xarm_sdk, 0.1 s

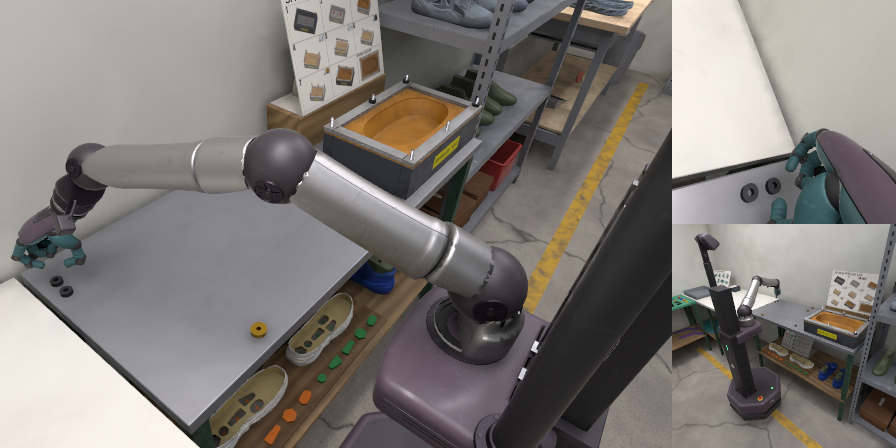R 734 324 871, 0 0 -100, 71 70 0, 19, tips 17 23 106, 17 71 108, 6 43 74, -10 40 66, -22 40 59. Base. Camera -1 533 1509, 41 -65 -64, -81 -58 7
arm.set_servo_cartesian([734.3, 324.5, 870.8, -179.8, 0.1, 134.8])
arm.set_gripper_position(171)
arm.move_thumb(17.1, 22.7, 106.5)
arm.move_index(16.9, 70.6, 107.9)
arm.move_middle(6.4, 43.5, 74.2)
arm.move_ring(-9.9, 39.9, 65.9)
arm.move_little(-21.6, 39.6, 59.0)
base.move(0.0, 0.0, 0.0)

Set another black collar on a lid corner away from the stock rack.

arm.set_servo_cartesian([746.1, 322.6, 880.7, -179.8, 0.1, 134.8])
arm.set_gripper_position(176)
arm.move_thumb(17.3, 22.9, 106.5)
arm.move_index(16.9, 70.7, 108.0)
arm.move_middle(6.2, 43.6, 73.6)
arm.move_ring(-9.9, 39.8, 65.9)
arm.move_little(-21.0, 39.7, 58.4)
base.move(-0.1, 0.1, 0.0)
